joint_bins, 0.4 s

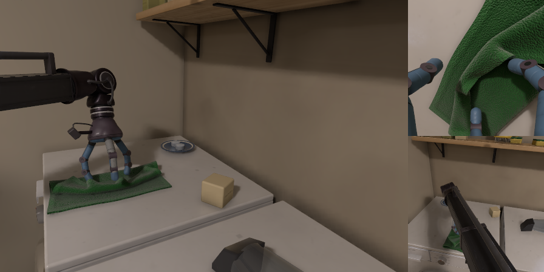R joints 57 214 214 -17 -101 -58, 435 -728 46, -35 0 -94, 94 -1 -35, 97, tips 0 -57 147, 49 28 147, -48 28 147. Torso joints 647. Camera -232 -607 362, 81 -50 -30, -51 -86 4

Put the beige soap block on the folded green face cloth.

128 129 129 141 135 130 204 128 126 128 129 129 128 126 129 128 128
